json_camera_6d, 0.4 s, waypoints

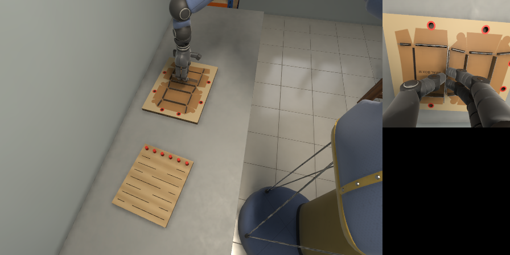R -35 -269 1116, 1 50 87, -31 82 -47, 0, tips 0 -11 176, 15 9 178, -15 8 178. Base. Camera 904, -4 -50 -86
{"arm": {"position": [-0.035, -0.269, 1.116], "rotation": [0.950, 0.267, -0.164, -0.314, 0.823, -0.474], "gripper": 0.000, "thumb": [0.000, -0.011, 0.176], "index": [0.015, 0.009, 0.178], "middle": [-0.015, 0.008, 0.178]}, "base": [0.000, 0.000, 0.000]}

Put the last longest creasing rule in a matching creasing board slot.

{"arm": {"position": [-0.018, -0.335, 1.164], "rotation": [0.950, 0.268, -0.161, -0.312, 0.825, -0.471], "gripper": 0.000, "thumb": [0.000, -0.003, 0.173], "index": [0.015, 0.002, 0.175], "middle": [-0.015, 0.002, 0.175]}, "base": [0.000, 0.000, 0.000]}
